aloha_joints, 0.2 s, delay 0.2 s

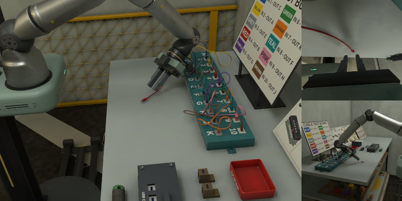R joints 8 60 22 83 -33 94 -3, 486 -23 44, -67 -40 -63, 51 -86 1, 24. Torso joints 564. Camera 432 -1041 656, 3 83 -55, 100 -7 -5
[0.141, 1.043, 0.392, 1.453, -0.575, 1.639, -0.047, 0.22, 0.564]

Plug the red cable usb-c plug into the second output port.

[0.130, 1.023, 0.395, 1.606, -0.725, 1.581, -0.097, 0.22, 0.564]
